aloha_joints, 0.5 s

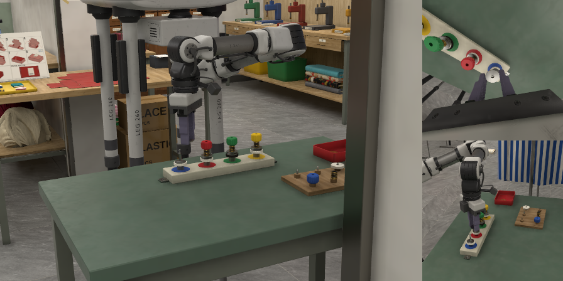R joints -32 108 81 116 70 90 -129, 608 -206 109, 1 0 -100, 68 -74 0, 29. Torso joints 575. Base. Camera 1895 -846 500, -84 46 -27, 49 87 -3
[-0.556, 1.887, 1.415, 2.032, 1.228, 1.566, -2.244, 0.26, 0.575, 0.000, 0.000, 0.000]

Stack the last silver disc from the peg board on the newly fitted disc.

[-0.513, 1.883, 1.441, 2.054, 1.241, 1.536, -2.300, 0.18, 0.575, 0.000, 0.000, 0.000]
